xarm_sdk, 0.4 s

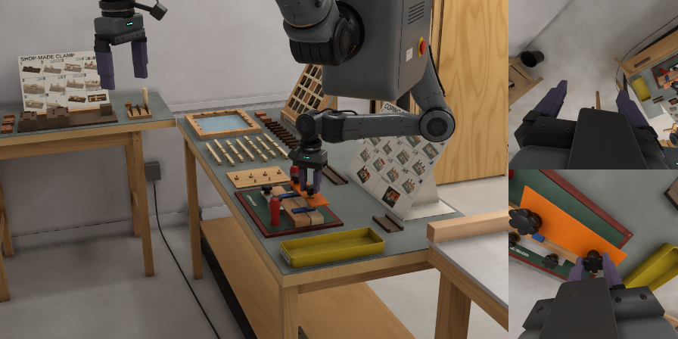R 257 -216 110, 0 0 -100, -100 0 0, 34. L 371 466 593, 0 0 -100, 0 -100 0, 94. Base. Camera -460 1457 883, 45 -82 -36, -88 -47 -2
right.set_servo_cartesian([256.9, -215.5, 109.8, 179.8, -0.1, -90.0])
right.set_gripper_position(305)
left.set_servo_cartesian([371.0, 466.0, 593.2, -180.0, 0.0, 0.0])
left.set_gripper_position(850)
base.move(0.0, 0.0, 0.0)

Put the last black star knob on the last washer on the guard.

right.set_servo_cartesian([256.9, -215.5, 109.7, 179.9, -0.1, -95.7])
right.set_gripper_position(0)
left.set_servo_cartesian([370.9, 466.0, 593.4, -180.0, 0.0, 0.0])
base.move(0.1, 0.0, 0.0)
